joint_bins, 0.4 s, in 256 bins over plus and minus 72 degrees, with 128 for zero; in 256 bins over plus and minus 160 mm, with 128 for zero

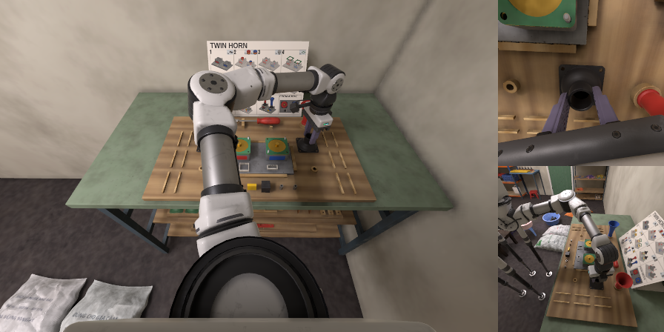R joints -18 104 101 85 74 80 11, 769 -230 925, 0 -1 -100, 97 26 0, 37. Torso joints 640. Base. Head 0 52. Camera 245 0 1424, 61 0 -79, 0 -100 0

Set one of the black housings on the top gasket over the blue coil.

122 136 121 132 122 135 130 73 128 128 128 128 128 128
